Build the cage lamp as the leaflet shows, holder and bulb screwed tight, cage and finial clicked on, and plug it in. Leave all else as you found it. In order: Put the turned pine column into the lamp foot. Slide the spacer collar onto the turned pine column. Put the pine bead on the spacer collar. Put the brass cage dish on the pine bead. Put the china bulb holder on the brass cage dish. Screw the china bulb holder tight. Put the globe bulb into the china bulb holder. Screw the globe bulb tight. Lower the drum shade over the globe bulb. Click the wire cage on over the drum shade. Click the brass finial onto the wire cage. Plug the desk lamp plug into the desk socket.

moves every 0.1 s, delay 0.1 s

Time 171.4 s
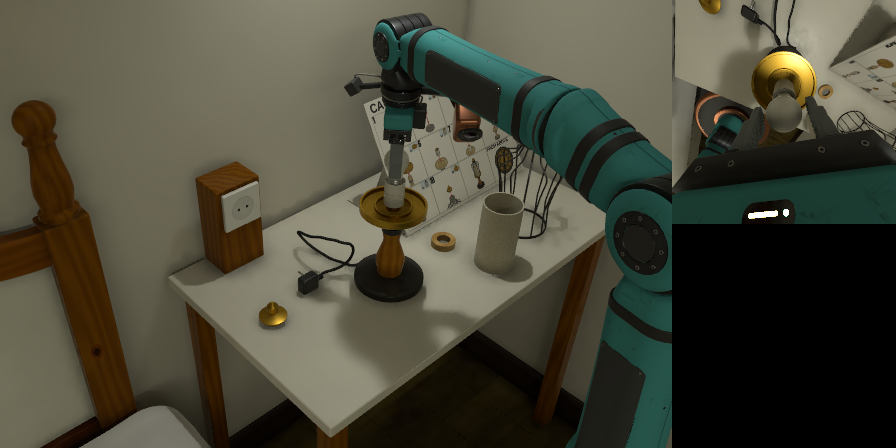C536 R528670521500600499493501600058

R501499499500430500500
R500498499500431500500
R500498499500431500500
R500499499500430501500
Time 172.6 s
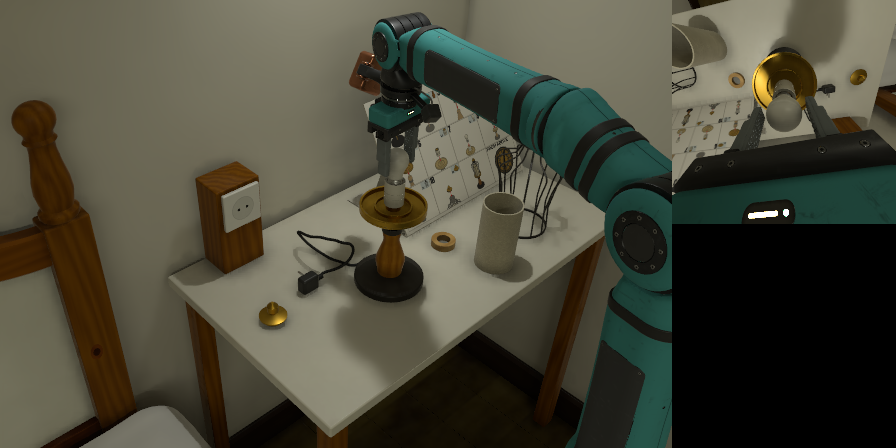C536 R528670521501600500446500416058

R501499499500430501500
R500499499499430501500
R500499499499430500500
R500498499499431500500
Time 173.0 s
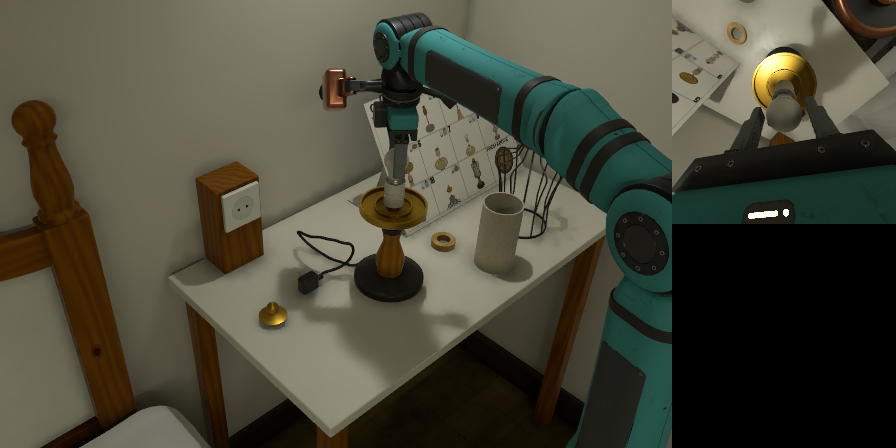C536 R528670521500600500525500403058

R500499499500430500500
R501499499500430501500
R501499499500430500500
R501498499499431500500
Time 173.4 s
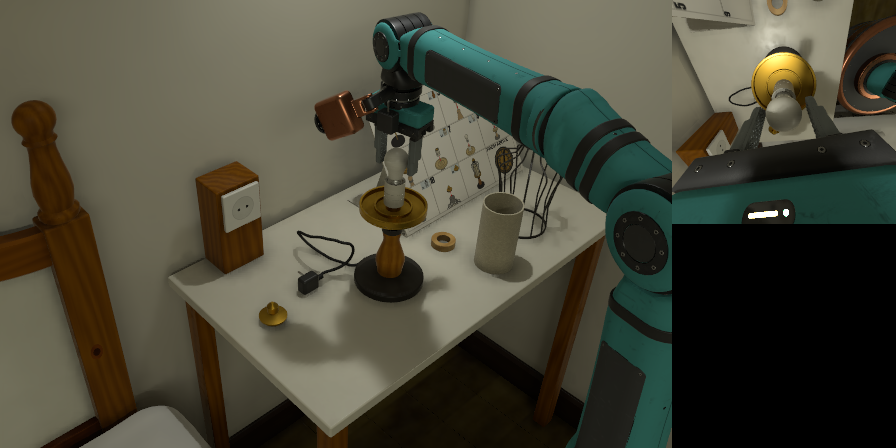C536 R528670521500600500588500453058

R500499499499434500500
R500499499499453500500
hold
hold
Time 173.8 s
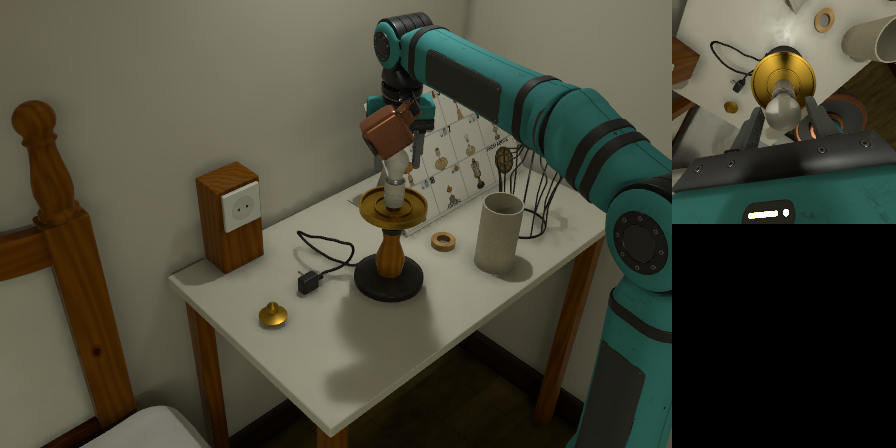C536 R528670521500600499598500521058

hold
hold
R500499499500500500460
R500499499500500500460
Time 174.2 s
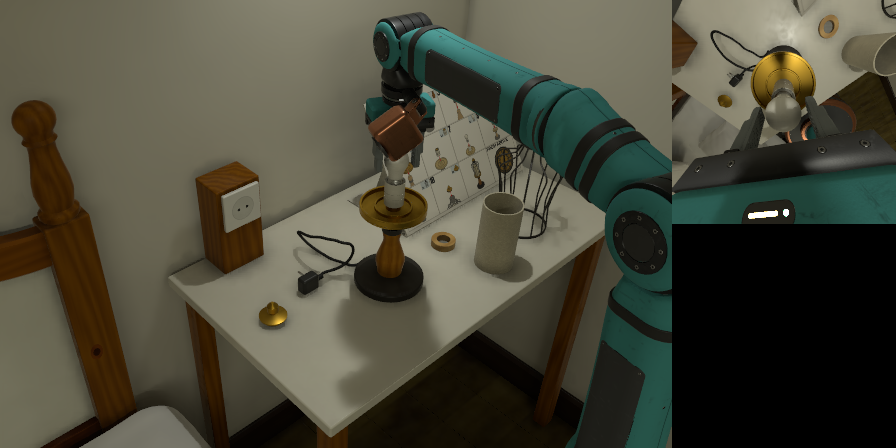C536 R528670521500600499597500523058

R500499499500500500460
R501499499500500500490
R501499499501504500490
R501499499501523500490
R501499499500545500500
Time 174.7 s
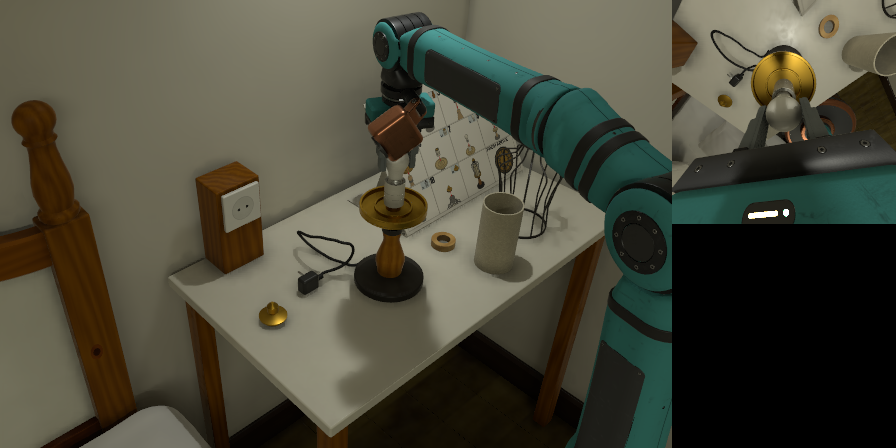C536 R528670521500600499598500521043

R501499499500563500500
R501499499500569500500
R501499499501570499500
R501499499500570499500
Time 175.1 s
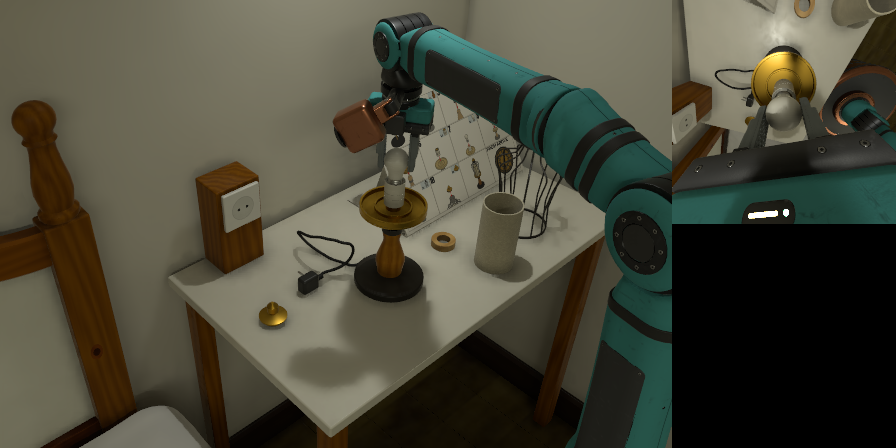C536 R528670521500600499593500463043

R501499499500570499500
R501499499500571500500
R501499499500571499500
R501499499500570499500
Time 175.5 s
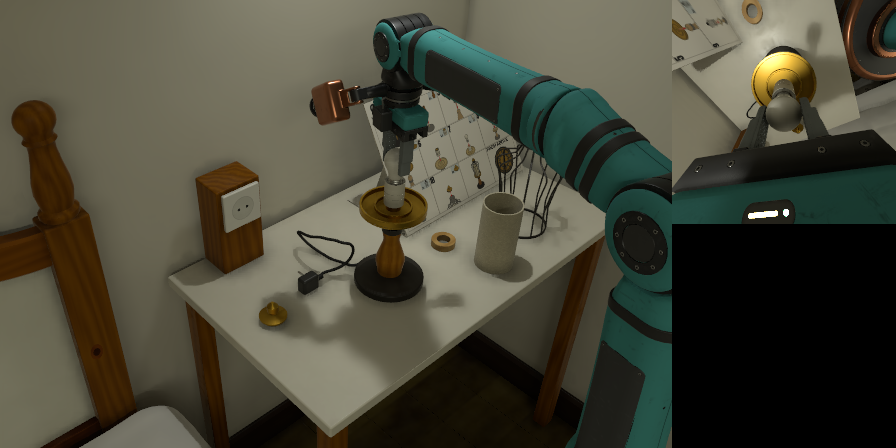C536 R528670521500600500525500403043

R501499499500570499500
R501499499500570499500
R501499499500570499500
R501500499500570499500
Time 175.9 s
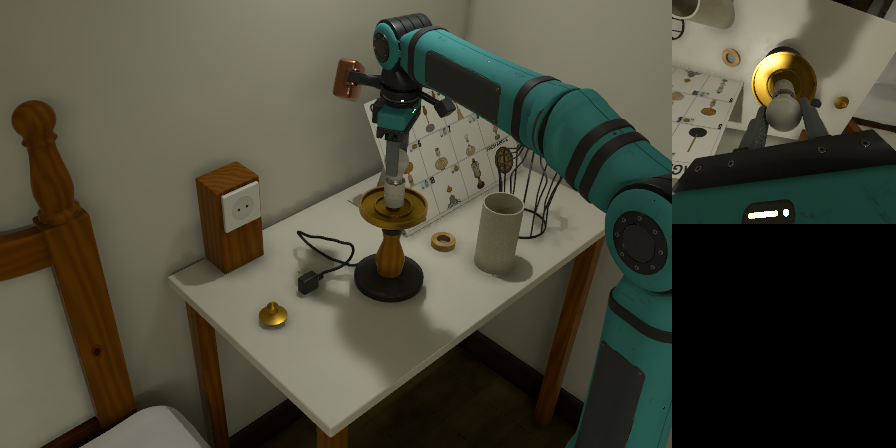C536 R528670521500600499445499416043

R501500499501570499500
R501500499501570499500
R501500499500570499500
R501500499500570499500
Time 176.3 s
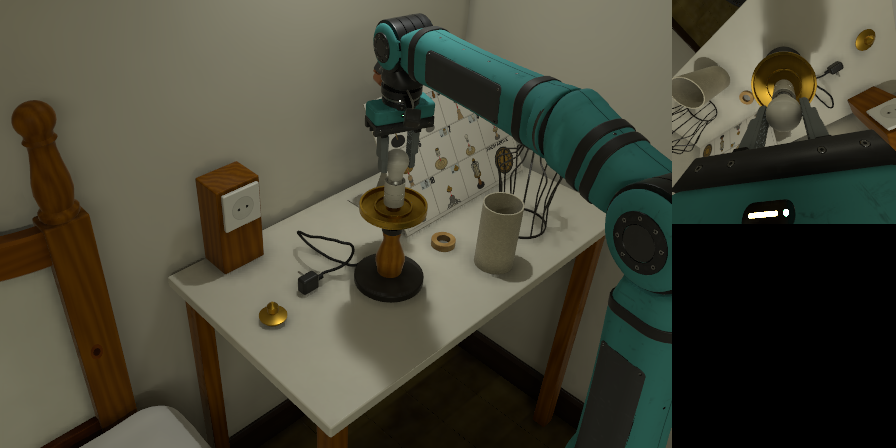C536 R528670521500600500401499484043

R501500499500569499500
R501500499500569499500
R501500499500570499500
R501500499500570499500
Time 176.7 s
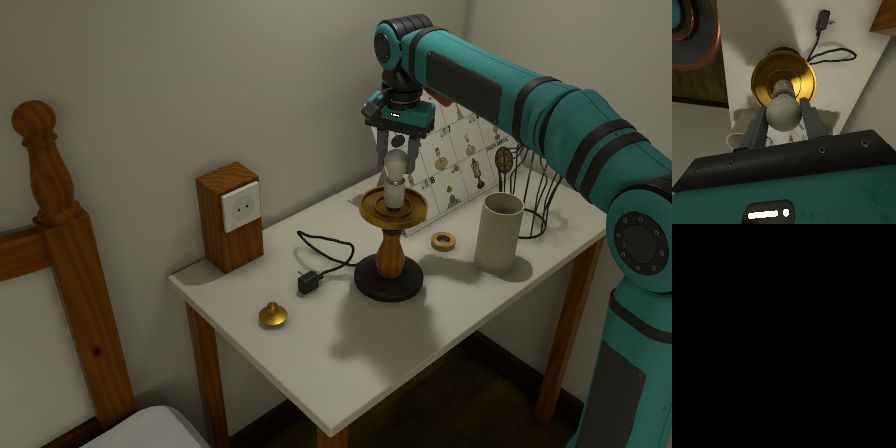C536 R528670521499600500415499553043

R501500499499570499500
R501500499499570499500
R501500499499570499500
R501500498499570499500
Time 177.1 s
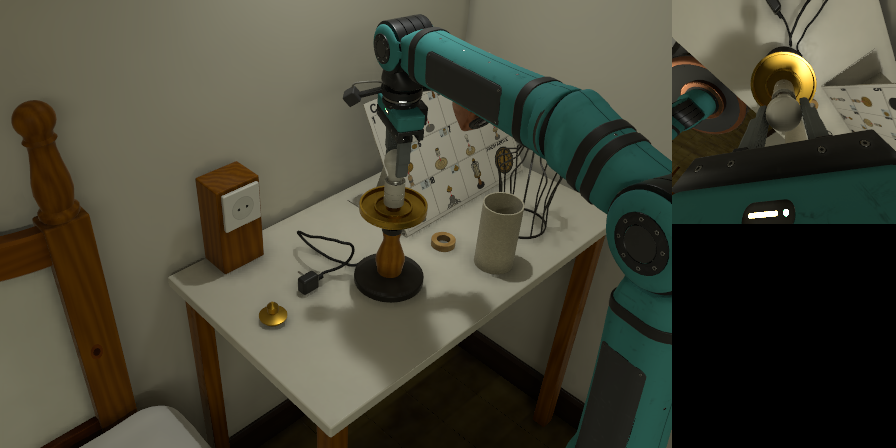C536 R528670521500600500493500600043

R501500499499570500500
R501500499500566500500
R501500499500547500500
hold
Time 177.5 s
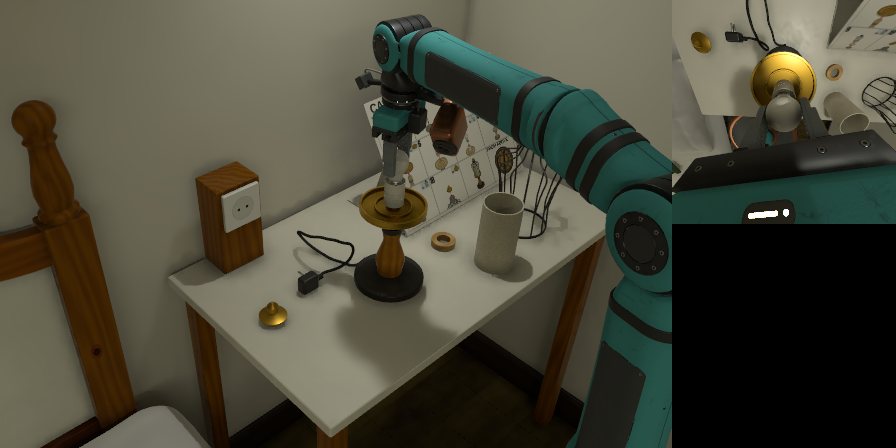C536 R528670521500600500561500580043

hold
hold
hold
R501500499500500500515
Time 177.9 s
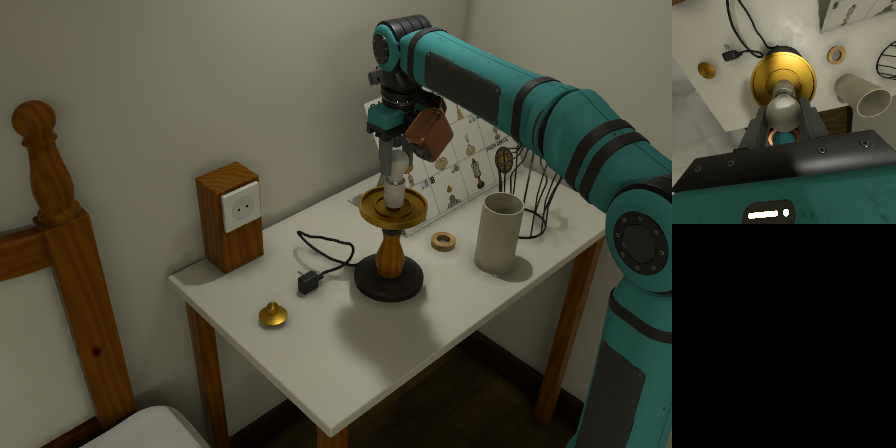C536 R528670521500600500576500565043

hold
hold
hold
R500498499500496500500
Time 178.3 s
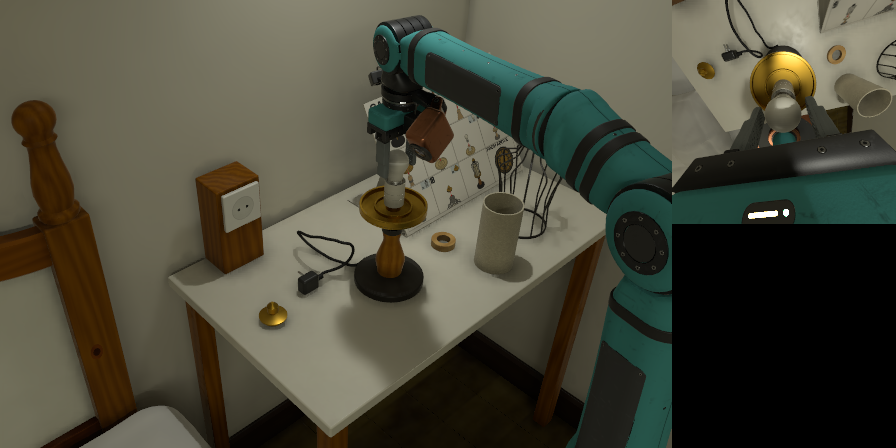C536 R528671521500600500576500565058

R500498499500477500500
R500498499500454500500
R500499499500437500500
R500499499500431500500
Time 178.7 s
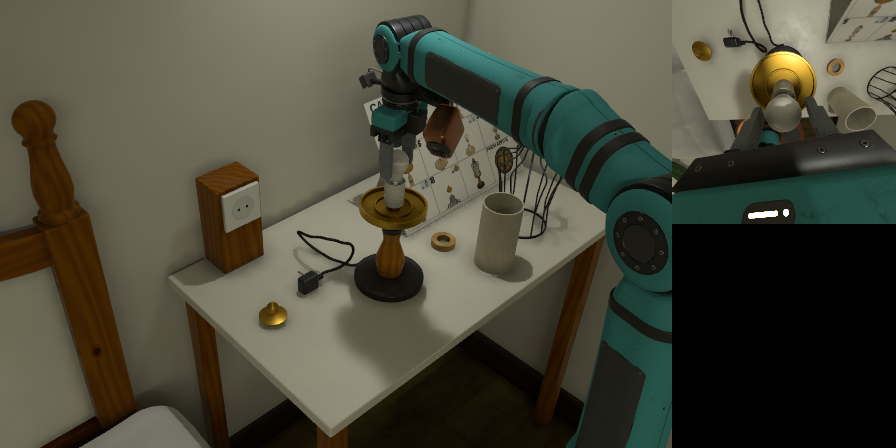C536 R528671521500600500543500590058

R500499499500430500500
R500499499500430500500
R500498498500430500500
R500498498500431500500
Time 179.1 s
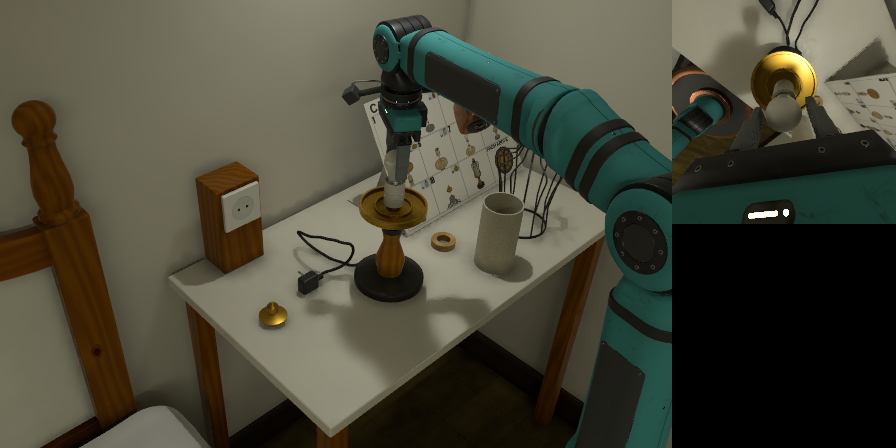C536 R528671521500600499462501593058

R501498498500431500500
R501499499500431500500
R501499499500430501500
R500499499500430501500
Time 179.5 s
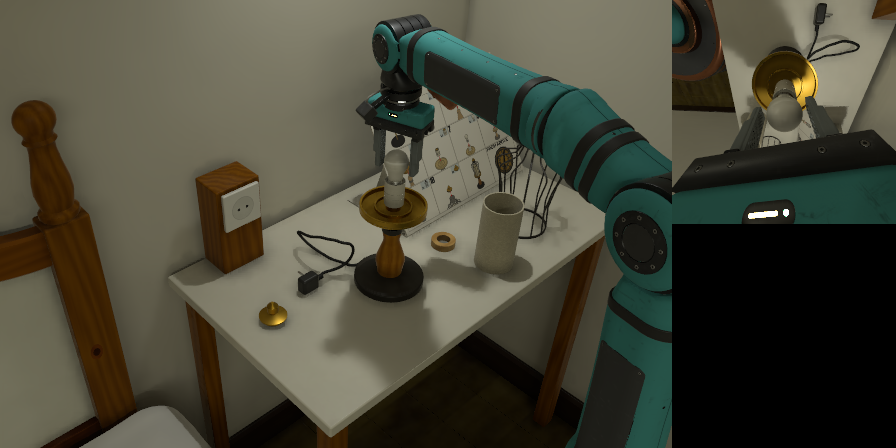C536 R528671521501600499406501535058

R500499499500430501500
R500499499500430501500
R501499499500430501500
R501498499500431501500
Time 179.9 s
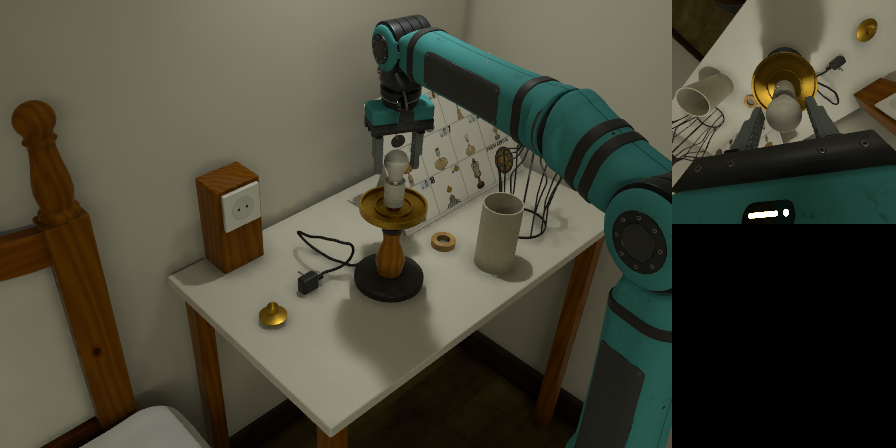C536 R528671521501600499411500454058

R501498499500431501500
R500498499500431501500
R500499499500430501500
R500499499500430501500
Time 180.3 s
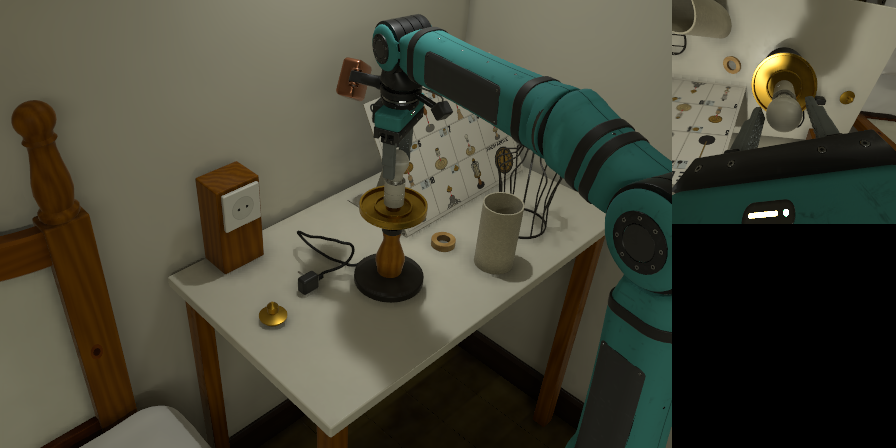C536 R528670521501600500463500407058

R500499499500430501500
R500499499500434501500
R501499499499453500500
hold
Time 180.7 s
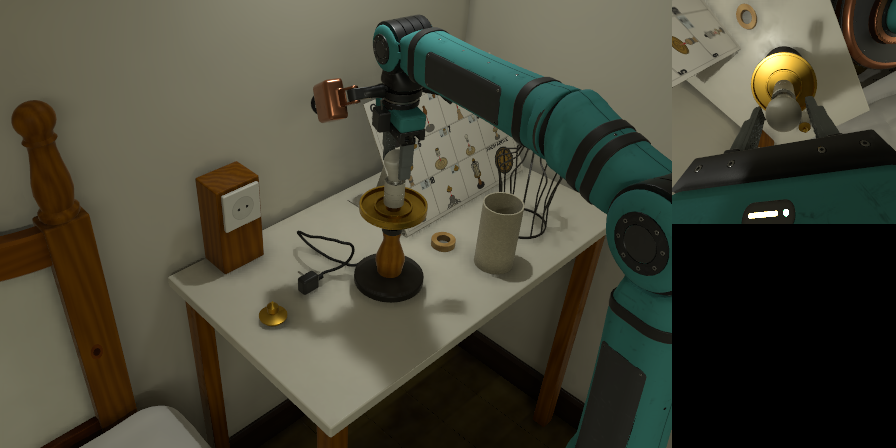C536 R528670521500600500542500409058

hold
hold
R500498499
hold
hold
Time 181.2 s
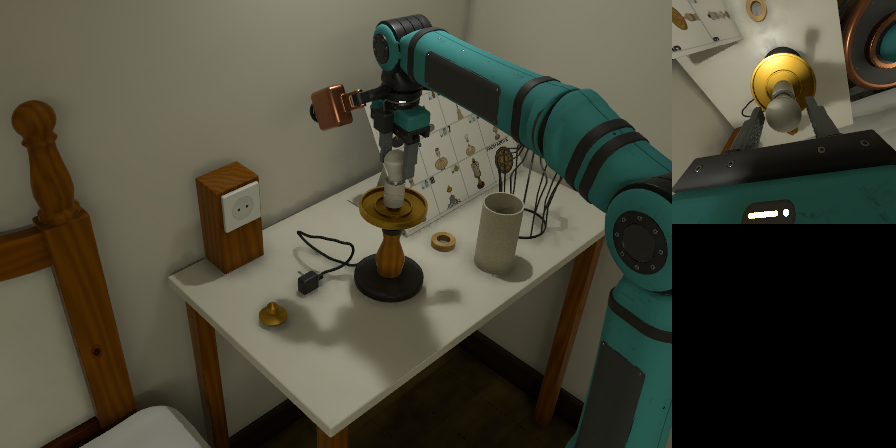C536 R528670521500600499553499415058

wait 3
R500498499500500500460
R500498499501500500460
R500499499501500500460
R500499499501500501490
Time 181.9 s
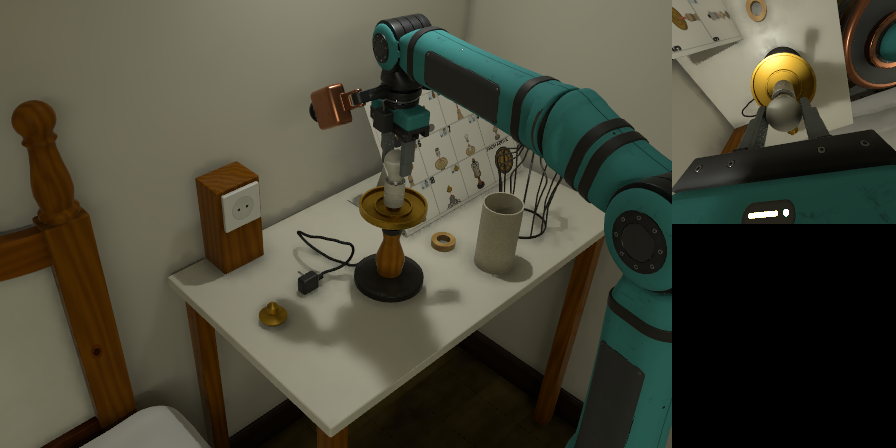C536 R528670521501600499553499415043

R500499499500512501490
R500499499501534500490
R500499499501555500500
R500499499501566500500
